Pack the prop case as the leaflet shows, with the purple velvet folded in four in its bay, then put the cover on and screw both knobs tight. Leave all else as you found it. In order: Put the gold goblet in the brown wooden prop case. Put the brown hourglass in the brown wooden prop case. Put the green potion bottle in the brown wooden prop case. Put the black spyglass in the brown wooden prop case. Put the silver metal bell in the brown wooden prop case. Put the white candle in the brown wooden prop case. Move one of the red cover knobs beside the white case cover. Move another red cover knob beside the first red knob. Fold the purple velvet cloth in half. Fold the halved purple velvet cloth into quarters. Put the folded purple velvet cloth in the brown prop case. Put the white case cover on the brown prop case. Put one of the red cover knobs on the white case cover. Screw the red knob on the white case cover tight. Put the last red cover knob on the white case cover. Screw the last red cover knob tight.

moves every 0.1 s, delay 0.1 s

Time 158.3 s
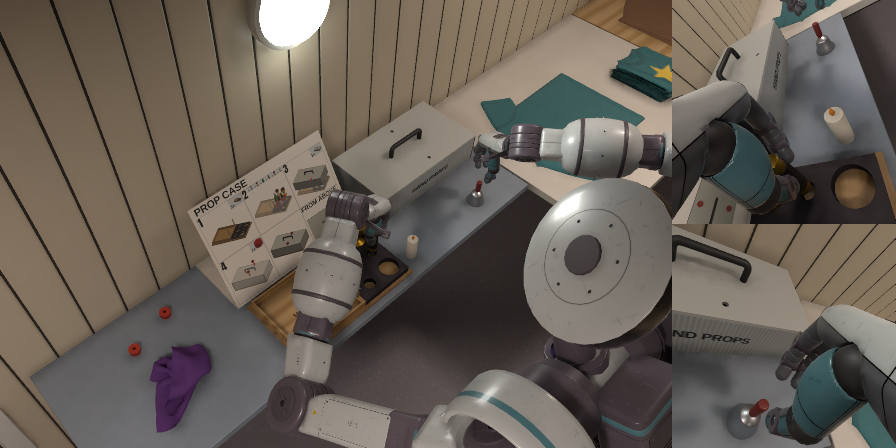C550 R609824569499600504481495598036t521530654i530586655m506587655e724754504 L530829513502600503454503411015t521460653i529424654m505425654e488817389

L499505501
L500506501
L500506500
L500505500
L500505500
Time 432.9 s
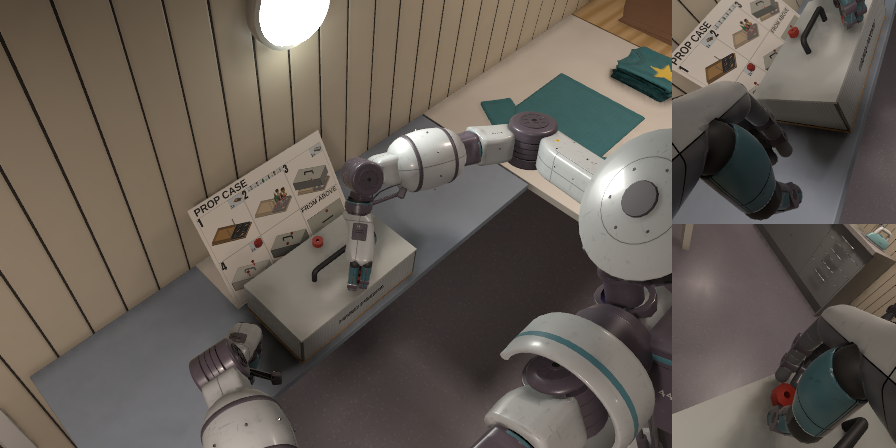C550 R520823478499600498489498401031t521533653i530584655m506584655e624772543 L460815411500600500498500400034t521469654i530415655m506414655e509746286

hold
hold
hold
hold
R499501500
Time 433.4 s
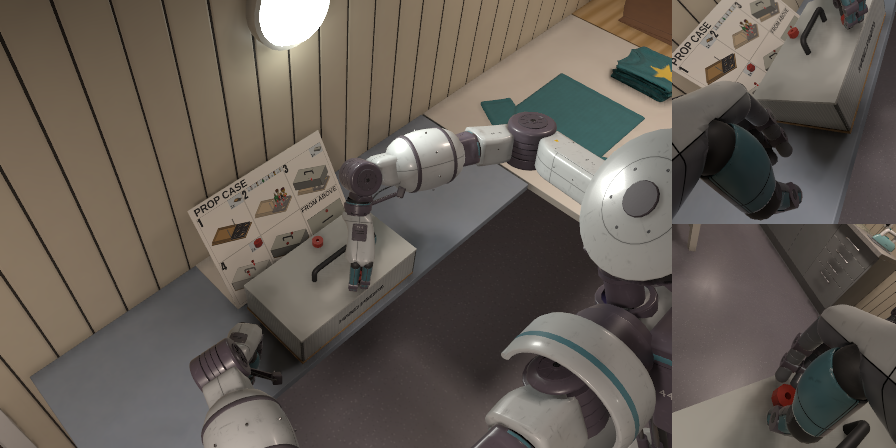C550 R520823478499600499490499401031t521533653i530584655m506584655e623772543 L460815411500600500498500400034t521469654i530415655m506414655e509746286

R500501501
hold
hold
hold
R500500500500501500500t500503500i500496500m500497500
R500500500500503500500t500505500i500495500m500495500
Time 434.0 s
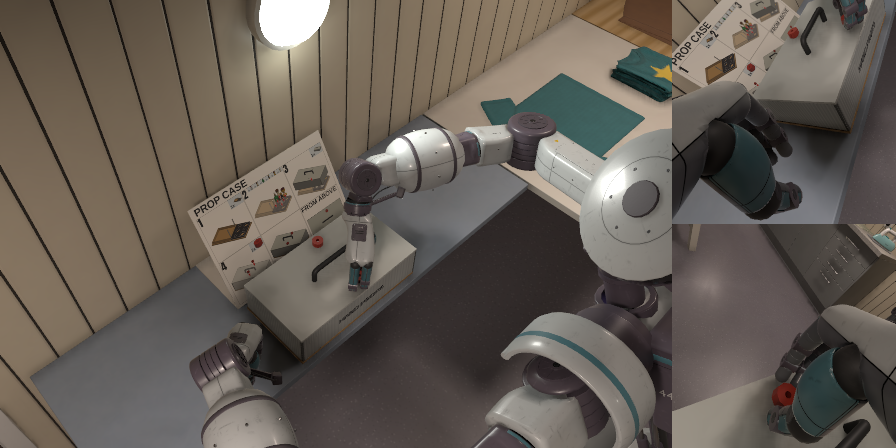C550 R520823478499600499490499401031t521533653i530584655m506584655e623772543 L460815411500600500498500400034t521469654i530415655m506414655e509746286

R500500499500509500500t500505500i500494500m500495500
R500500499499515500500t500501500i500494500m500495500
R500500499499526500500t500504499i500497499m500499499
R500501499500537500500t502514496i500493497m500497498e529491514
R500500499500540500500t503523493i500489495m500495497
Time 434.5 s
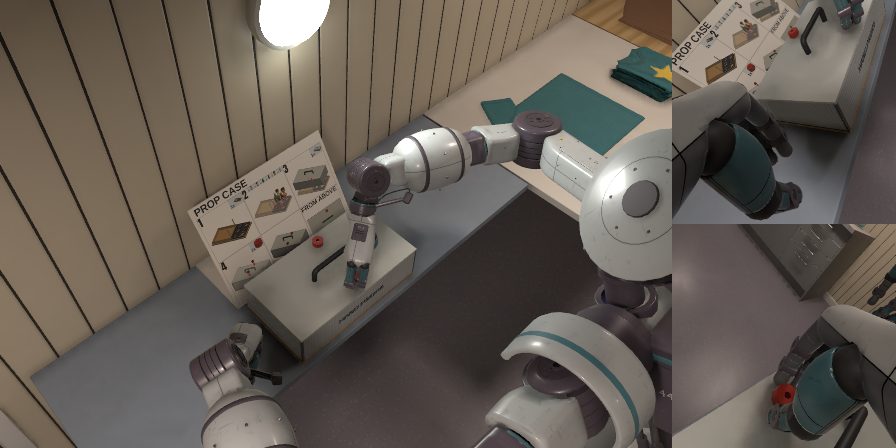C550 R520823478500600499466499406023t521535654i530578655m506578655e628772545 L460815411500600500498500400034t521469654i530415655m506414655e509746286

R500499499499537501500t503524493i499486496m500494498
R500499498499535501500m500493498
R499499498499535501500t504522493e513500504
R499499499500535501500i500486495
R499500499500535500500
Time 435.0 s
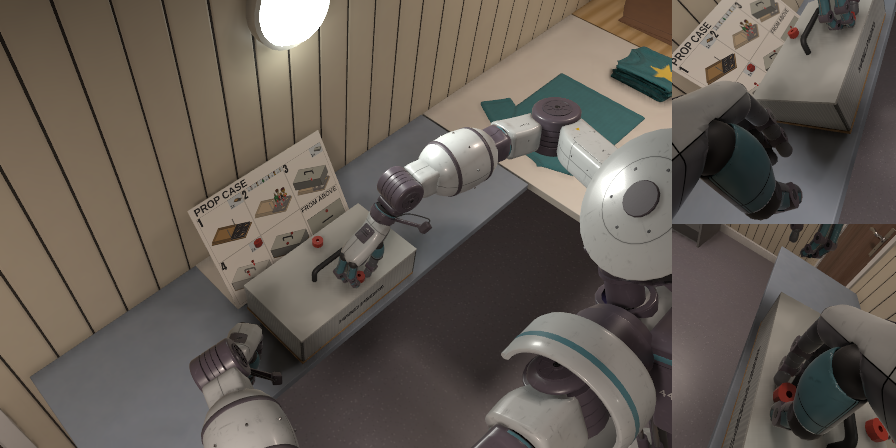C550 R520824477500600498414499450019t520538653i530577654m505579654e639767550 L460815411500600500498500400034t521469654i530415655m506414655e509746286

R498500499500536500500
R498499499500538500500
R498499499501541500500e478512490
R498500499501546499500
R498499499501548499500e460510481
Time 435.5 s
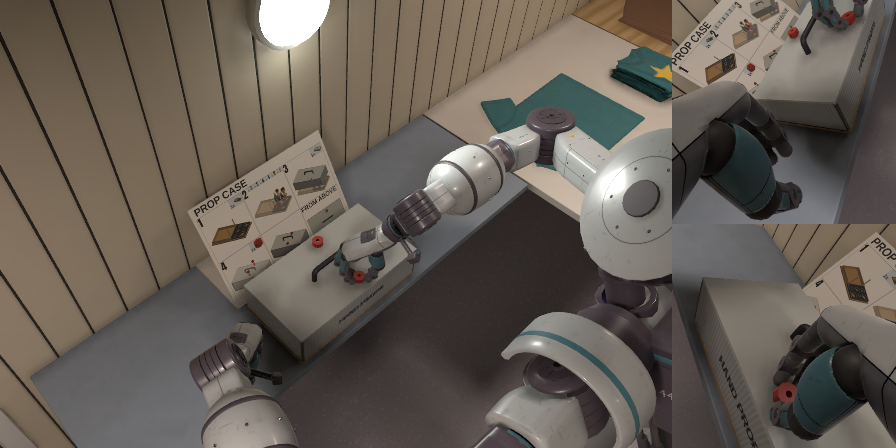C550 R519824477499600497401500517019t520538653i531577654m505579654e635773548 L460815411500600500498500400034t521469654i530415655m506414655e509746286

R498499500501549499500
R498500500501549498500e452509472
R498500500501549498500e449486474
R499500500501549498500e448460477
R499500500501549497500e451452477
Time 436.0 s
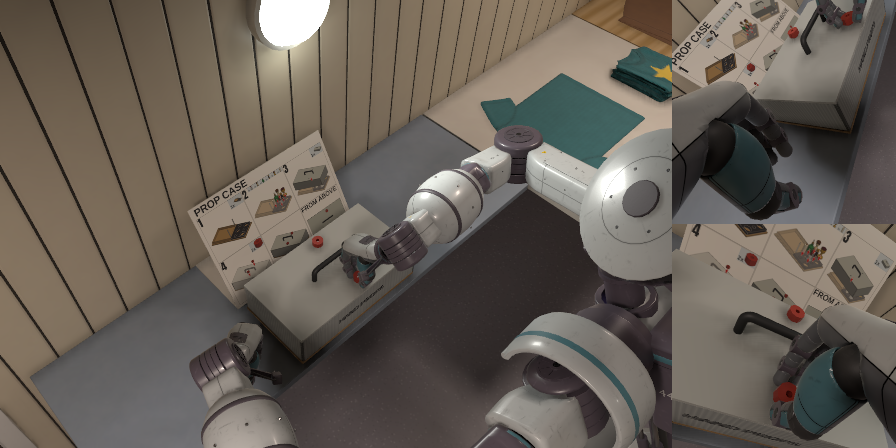C550 R518824477498600496453502588019t520538653i531577654m505578654e613776536 L460815411500600500498500400034t521469654i530415655m506414655e509746286

R500499501501536497500e465463481
R500499500501517498500
Rt505522493i498487496m501492497
Rt506519494i498488496m501493497
Rt505521494
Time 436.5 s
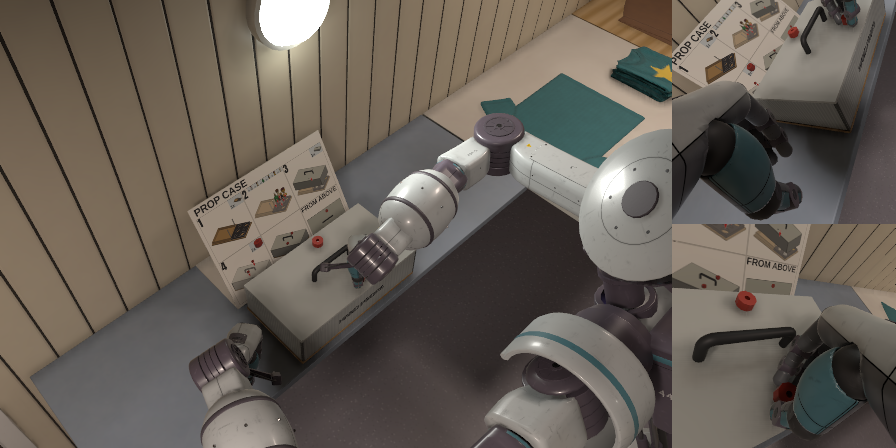C550 R518824478498600498502502600019t521538653i531577654m505579654e600762529 L460815411500600500498500400034t521469654i530415655m506414655e509746286

R500499499500500499500t501510497i500494498m500497499e498494499
R500499499500501499500t499500500i501499500m500501500e497490499
R501500499500498500500t499499500i501500500e500491501
R501500499500493500500t499499500m500501500e503491504
R501500499500480500500i500500499m500501500
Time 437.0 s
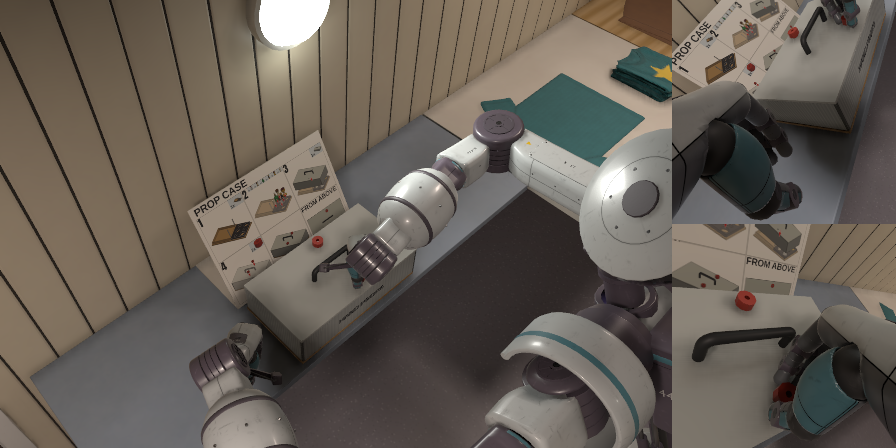C550 R518824478499600499502501600022t522537653i531579655m505580654e599759529 L460815411500600500498500400034t521469654i530415655m506414655e509746286

R501500499500463500500t499499500i500500499m500501500
R502500499500453501500t499496500i500503500m500504500e536479527
R503499500500450501500i500503500
R502499500499450501500i500502500e546485528
R502500500499450501500t500499500i500501500m501500500
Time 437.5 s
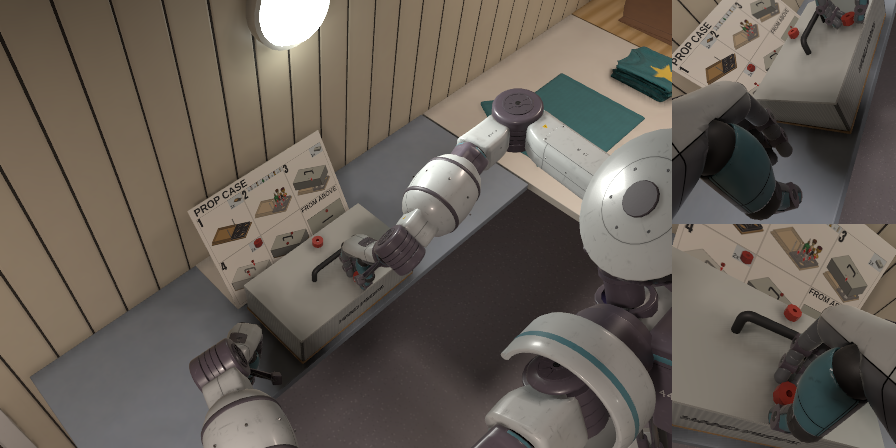C550 R518824477500600500440500580028t521534653i531582654m505584654e612750539 L460815411500600500498500400034t521469654i530415655m506414655e509746286

R502499500499451501500i499501500m500499500e546491523
R502499501499452501500t501499500
R502498502498456502500e534488514
R502500502498463501500
R501499502498467501500
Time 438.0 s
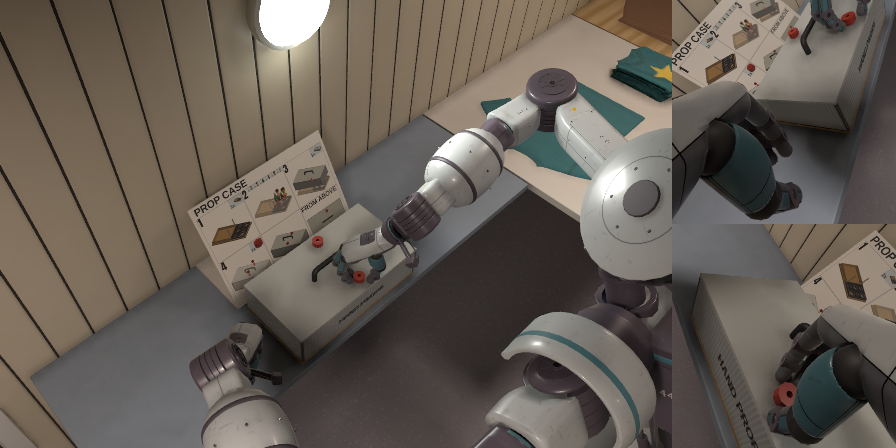C550 R519824477500600500400500504031t521532653i530583654m505583654e631744549 L460815411500600500498500400034t521469654i530415655m506414655e509746286

R500500501498469501500
R499500502499471501500
R500500502499473500500
R500500501499473500500
R499499501499472500500e500537501
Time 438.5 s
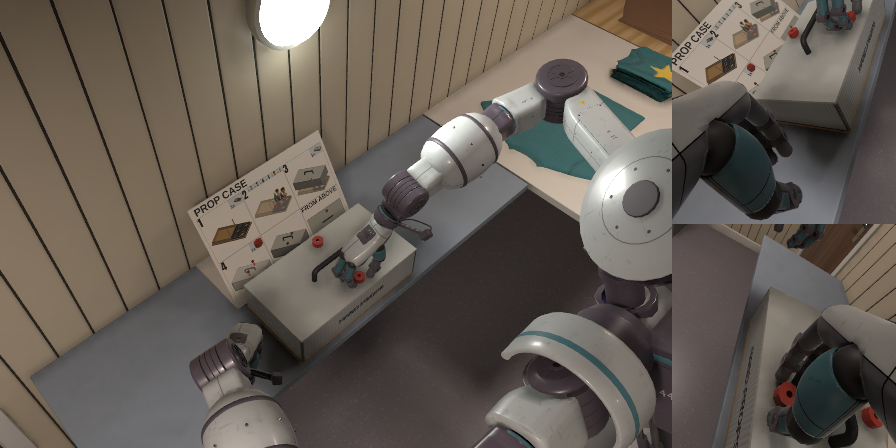C550 R520823477499600500414499450031t521532653i530583654m505583654e635740550 L460815411500600500498500400034t521469654i530415655m506414655e509746286

R499500501499469500500e496558498
R500501502499467500500e492566493
R500501502500463500500e482565485
R500500502501457500500e469546479
R500500501500463499500
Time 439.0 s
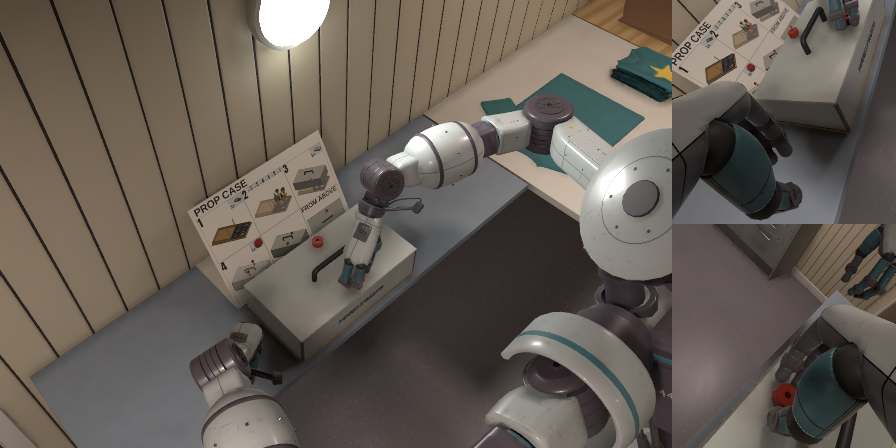C550 R520823478498600499457498410031t521532653i530583654m505583654e631767548 L460815411500600500498500400034t521469654i530415655m506414655e509746286

R499499500500480499500
hold
hold
hold
hold
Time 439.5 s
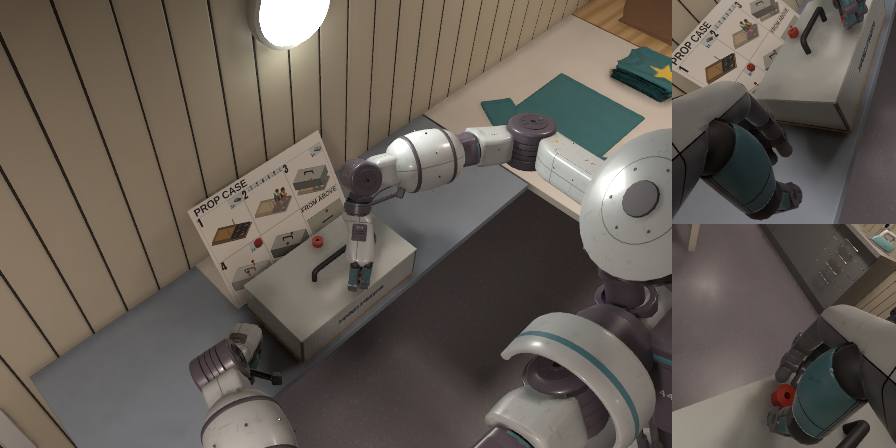C550 R520823478499600498490498401031t521532653i530583654m505583654e623772543 L460815411500600500498500400034t521469654i530415655m506414655e509746286

R499501500500501500500t500501500m501499500
R499501500500503500500t500505500i500497500m501495500
R500500500500508499500
R501499499500515500500t500504500i500497500m500496500
R501500499500527500500t500501500i500496500m499500500e523495512
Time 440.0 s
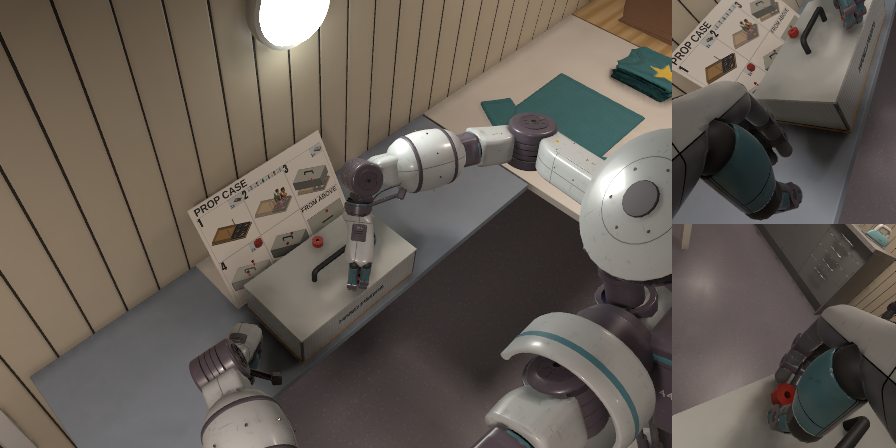C550 R520823478500600498484498401025t521535653i530581654m506580654e624772543 L460815411500600500498500400034t521469654i530415655m506414655e509746286

R501500499500537500500t500499500
R500500499499539500500i500496500
R500499498499537501500t501507498i500498499m500497499e523487511
R500500499499535501500t502516496i500493497m501494498e518493507
R499500499499535501500t502523493i499488496m501492497
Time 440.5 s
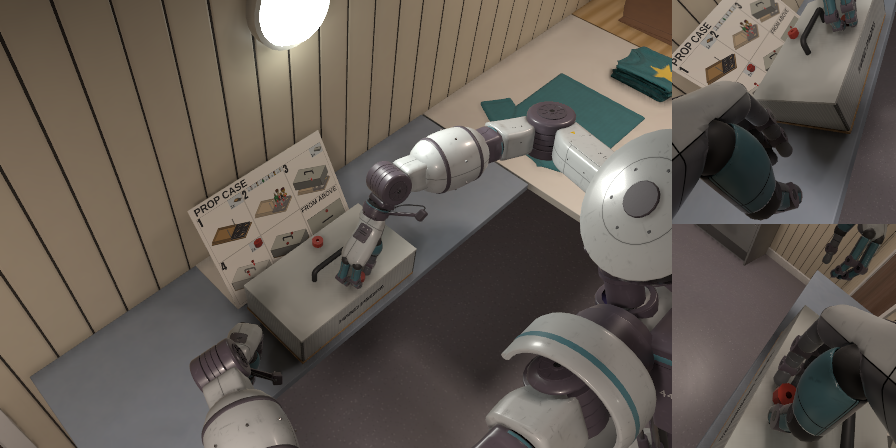C550 R520823477500600499430499429023t521535653i530578654m505580654e636768549 L460815411500600500498500400034t521469654i530415655m506414655e509746286

R499500499500535501500m501492497
R498500499500535501500i499488496
R498500499500537500500
R498500500500538500500t502520494m500492497
R498500500500541500500
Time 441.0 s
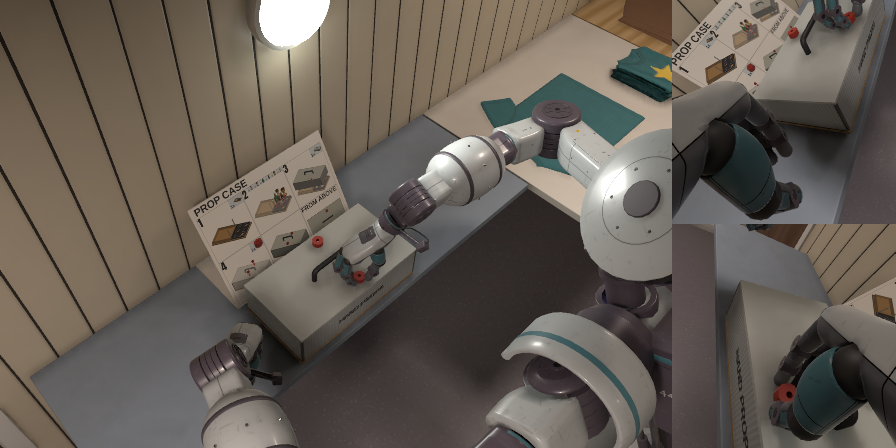C550 R519824477500600498401499487018t521539652i530577654m506579654e638769550 L460815411500600500498500400034t521469654i530415655m506414655e509746286

R498500500500545499500e470513486
R498500500501548499500
R498500500501549499500e456512476
R499499501501543499500
R499499500501533499500e467502481
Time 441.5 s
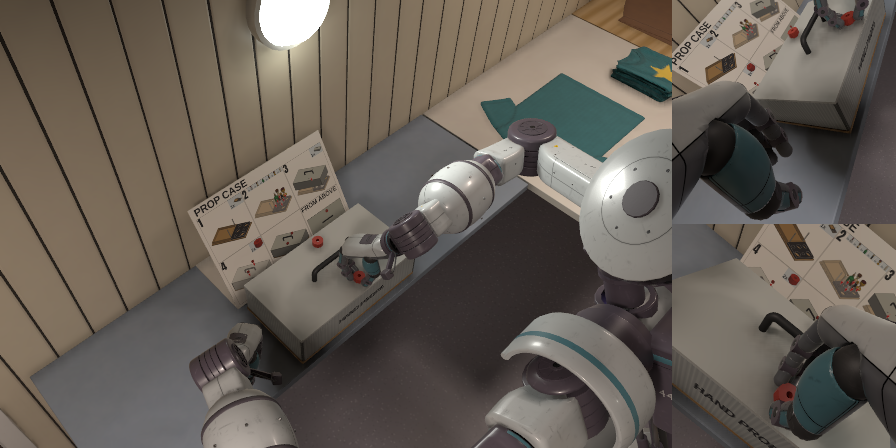C550 R518824477498600497424501565018t522539652i530577654m505579654e623777541 L460815411500600500498500400034t521469654i530415655m506414655e509746286

R500500500501526498500e470486487
R500500500501524498500e472475490
R500500500501524498500e474472490
R501500500500524498500e475471489
R501500500500524499500e478476489
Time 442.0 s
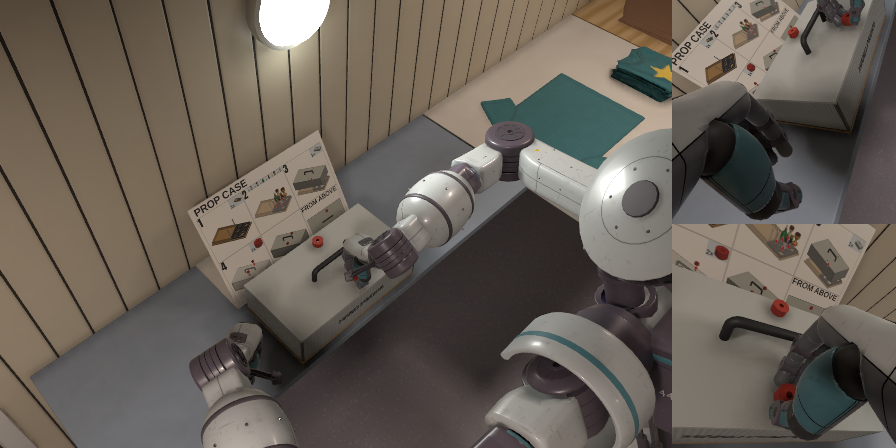C550 R518824477498600498468501595018t522539652i530577654m505579654e608771534 L460815411500600500498500400034t521469654i530415655m506414655e509746286

R501500501500524499500e479480488
R501500501500518499500e484484490
R501500500500509499500
R501499500500502499500
Rt500519494
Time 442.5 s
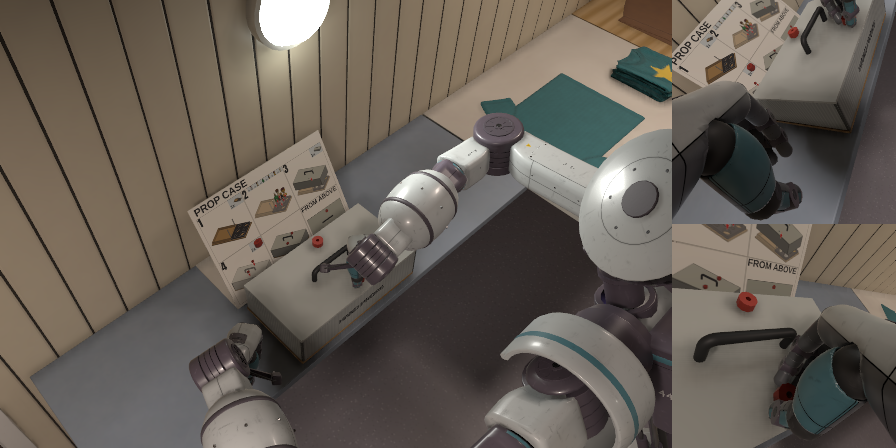C550 R517824478498600499502501600018t522539652i530577654m505579654e599762529 L460815411500600500498500400034t521469654i530415655m506414655e509746286

R501500500500500500500
hold
hold
hold
hold
Rt500511497i500494498m501495498e499495500
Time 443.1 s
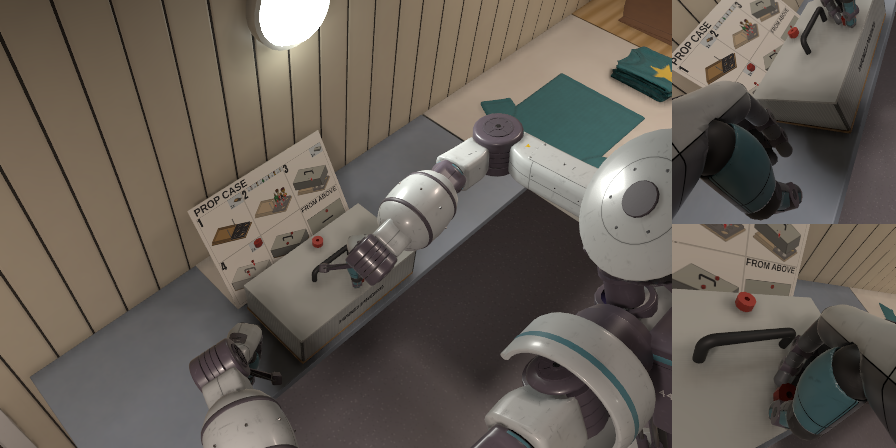C550 R517824478498600499503501600018t522539653i530577654m505579654e599762529 L460815411500600500498500400034t521469654i530415655m506414655e509746286

R501500499499500499500t500501500i500499500m500499500e499491501
R501500499499496499500t500499500i500501500m500501500e502491503
R502500499500488500500
R502500499500472500500t500500499i500501500m500501500
R502500499500458500500t499499500m500501500e530481524
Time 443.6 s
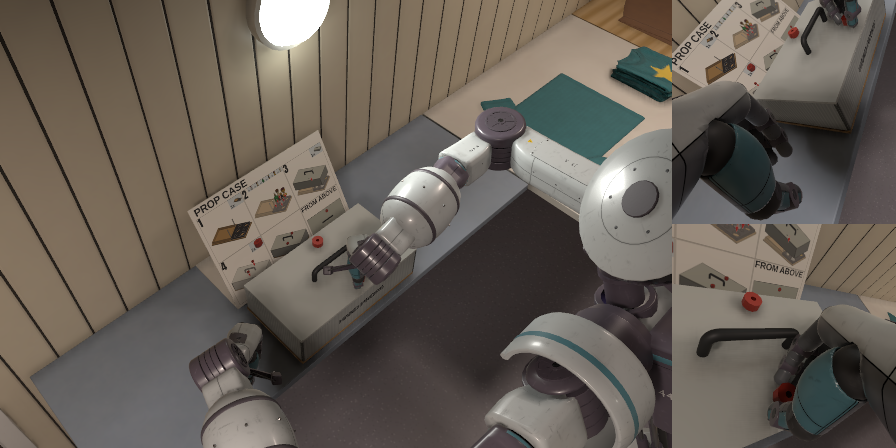C550 R517824477499600499491501600022t523537653i530579654m505580654e600758530 L460815411500600500498500400034t521469654i530415655m506414655e509746286

R502500499500451501500t499497500i500502500m500503500e538478528
R503500499499449501500m500503500
R503500499499449501500i500501500e548489528
R502499500499449501500i500501500e547487525
R502499500499450501500t500499500
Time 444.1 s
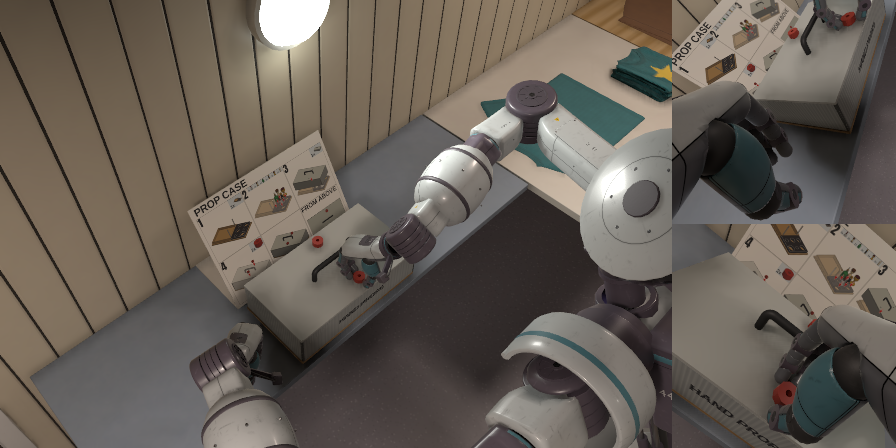C550 R518824477500600500416500555028t522534653i530581654m505583654e618749543 L460815411500600500498500400034t521469654i530415655m506414655e509746286

R502499500498453502500e539491517
R502498501498458502500i500501500
R502499501498464501500i500502500
R501500501498467501500t499499500
R500500501499469501500m501500500
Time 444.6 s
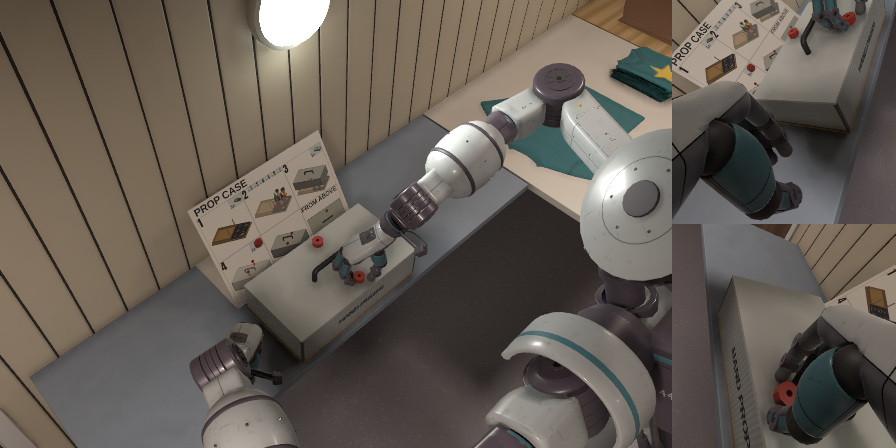C550 R520824477500600500402500481029t522533653i530583654m505584654e634742550 L460815411500600500498500400034t521469654i530415655m506414655e509746286

R499499502499472501500
R500499501499473501500
R500499501499472501500e500521501
R499499501499470501500e499545500
R499500501499468500500e495562496
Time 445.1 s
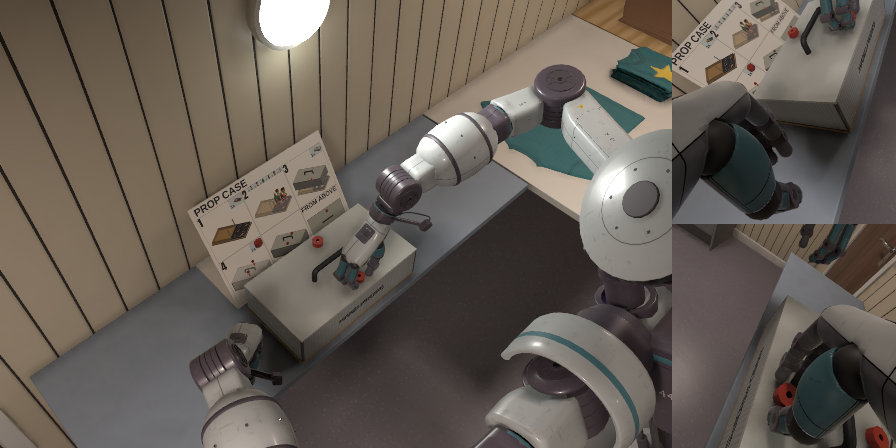C550 R520823477499600499425499434030t521533653i530583654m506584654e635743551 L460815411500600500498500400034t521469654i530415655m506414655e509746286

R500500501500466500500e487566489
R499500501500460500500e476559482
R499500502500456500500
R499500500500469500500
R499499500500487500500
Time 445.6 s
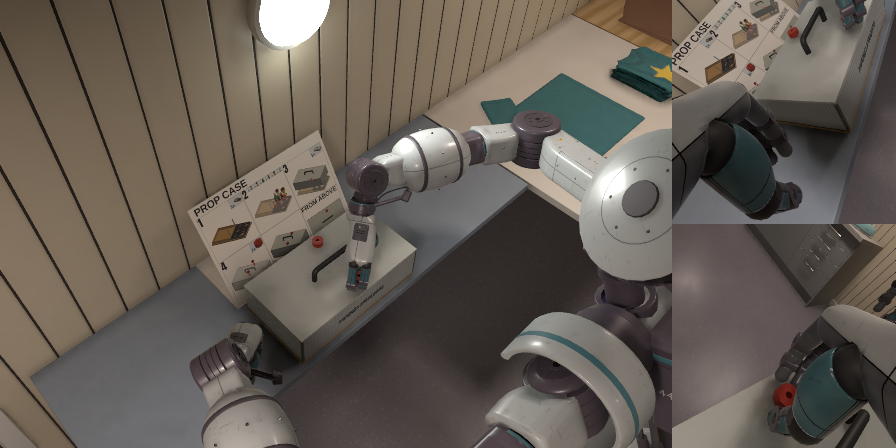C550 R520823478499600498484498401030t521533653i530583654m506584654e626772544 L460815411500600500498500400034t521469654i530415655m506414655e509746286

R500500500
hold
hold
hold
R500501500501501500500t500502500i500499500m500497500
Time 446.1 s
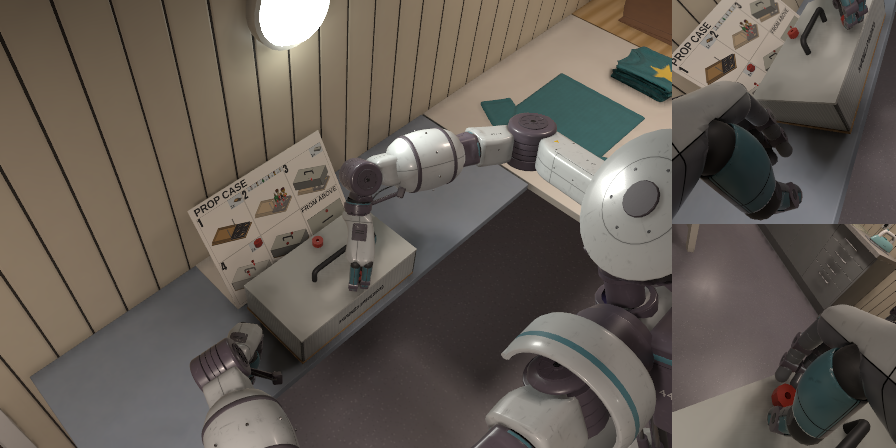C550 R520823478499600498489498401030t521533653i530583654m506584654e623772543 L460815411500600500498500400034t521469654i530415655m506414655e509746286

R500500500501503500500t500504500i500496500m500495500
R500500500500508500500i500492500
R500500500499514500500t500503500i500497500m500495500
R501500499499520500500t500498500i500497500m500499500
R500500499500525500500t501503500i499499500e521495510
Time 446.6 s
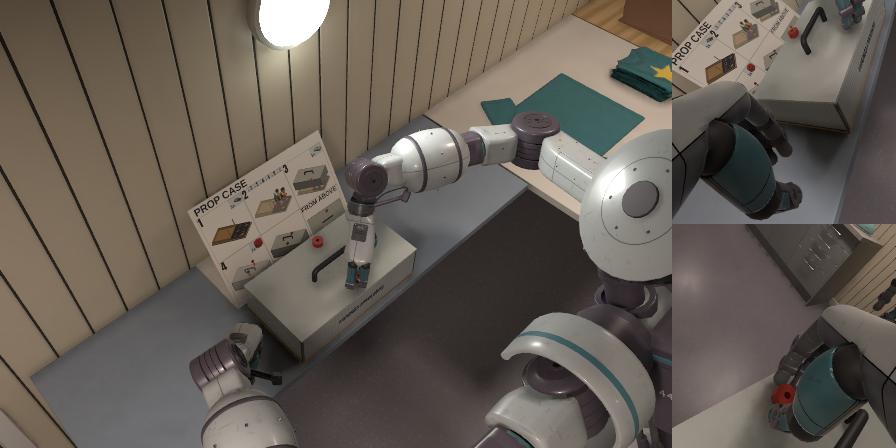C550 R520823478500600498474498403023t521535653i530578654m506579655e626772544 L460815411500600500498500400034t521469654i530415655m506414655e509746286

R500500499500528500500t502512497i499494498m500496498
R500500499499528500500t502521494i499489496m500493497
R500500499499528501500t502521494i500487496m500492497e519490509
R500499499500528501500t502521494i500487496m500492497
R499499498500528501500
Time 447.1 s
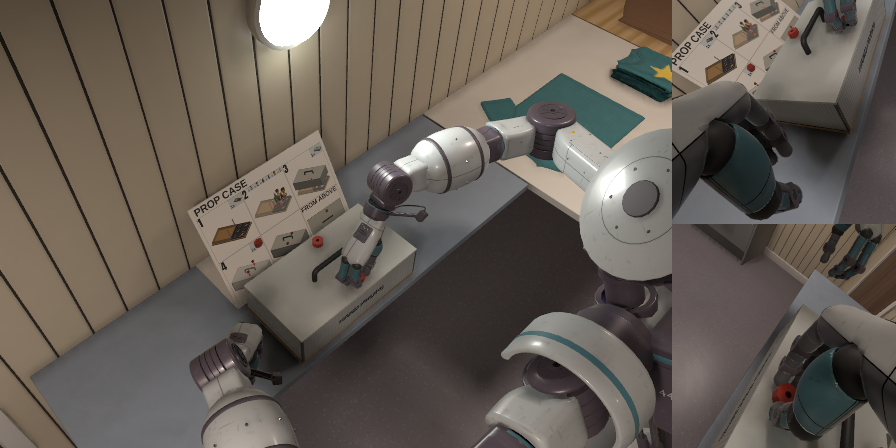C550 R520824478500600499430499429019t521538652i530576654m506579654e635769549 L460815411500600500498500400034t521469654i530415655m506414655e509746286

R499499498499528500500i499487496m501492497
R499499499500528500500
R499500499500527500500
R499500499500527501500e498502499
R499499499500528500500t506521493
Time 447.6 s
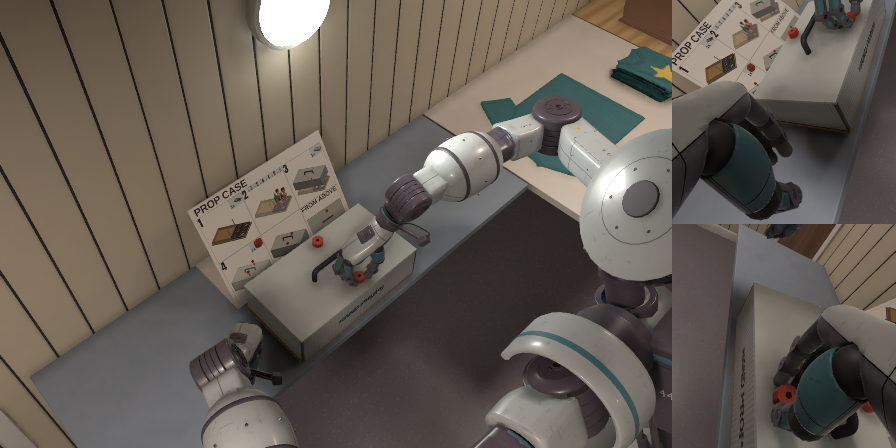C550 R519824477500600498404499472019t518538653i530575654m506579654e639766551 L460815411500600500498500400034t521469654i530415655m506414655e509746286

R499499499500528500500
R498499500501527500500
R499499500501521500500
R499499500501514500500t510522494m500491497e491501496
R500500500500500500500
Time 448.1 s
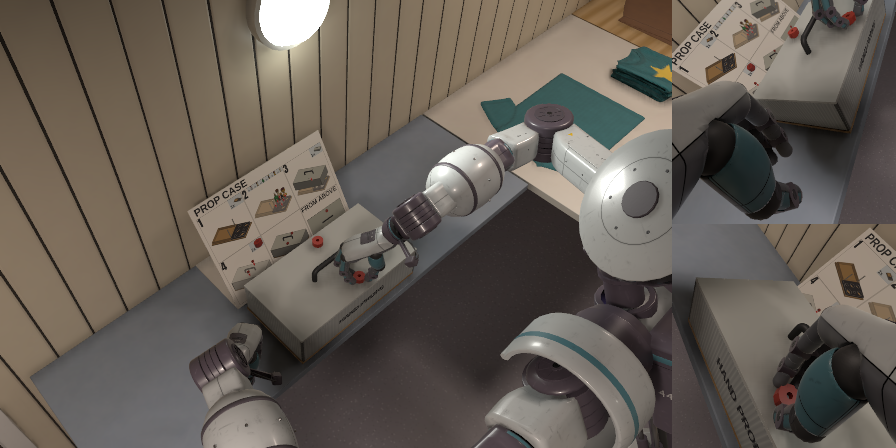C550 R519824477499600498401499516019t516537652i531574654m506579654e635770548 L460815411500600500498500400034t521469654i530415655m506414655e509746286

hold
Rt512523494i499491497
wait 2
Rt512522494
Rt506510498i499495499m500496499
Rt500499500i500499500m500499500
Ri500501500m500501500
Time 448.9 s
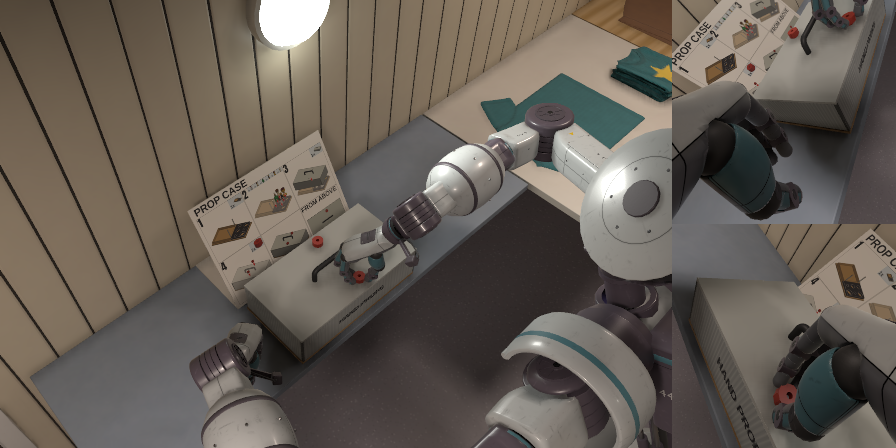C550 R519823477499600498401499513020t517537653i530574654m506580655e635769548 L460815411500600500498500400034t521469654i530415655m506414655e509746286

hold
Rt501500500i500501500m500501500
Rt501499500i500502500m500502500
R500500501t501495500i500507500m500505500
Rt503492500i499513500m500508499
Rt503494500i499514500m500505499
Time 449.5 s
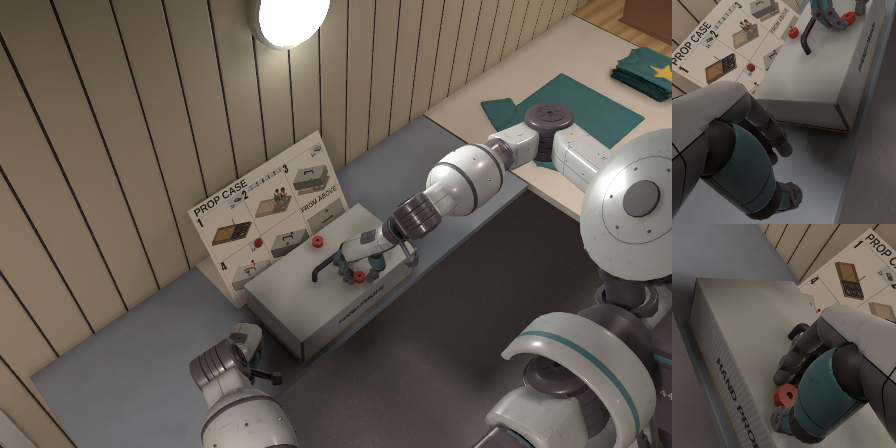C550 R519824477499600498401500514029t517532653i531579654m506584655e635769548 L460815411500600500498500400034t521469654i530415655m506414655e509746286

Rt503498500i499507500
Rt502500500i500500501m500499500
hold
R500499499i500498500
R501499499
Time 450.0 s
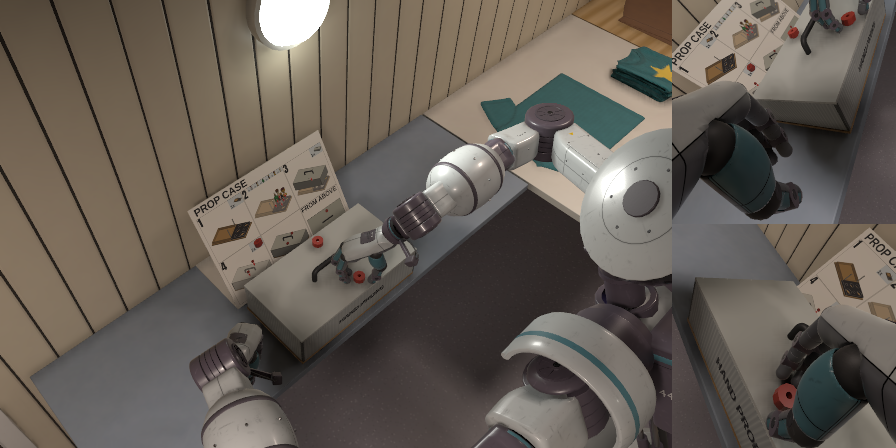C550 R519823477499600498401500514038t521528653i530587655m506587654e635769548 L460815411500600500498500400034t521469654i530415655m506414655e509746286

hold
hold
hold
R503479504500501500500
R508461510500503500500t501500500
R520465523500507500500
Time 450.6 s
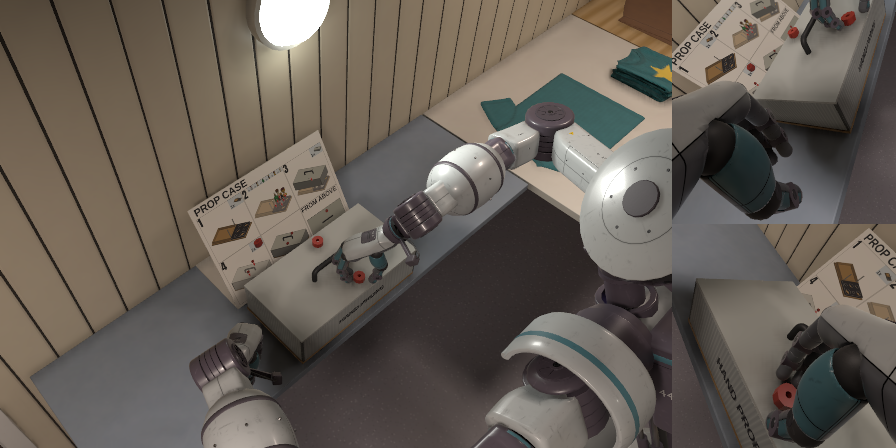C550 R519820477499600498401500515038t521528653i530587654m506587654e635768549 L460815411500600500498500400034t521469654i530415655m506414655e509746286

R533483536500511499500e539488514
R539492544500514499500e547492514
R541494546500514499500e551493512
R540494545500514499500e551494509
R540494545501515499500e551492507
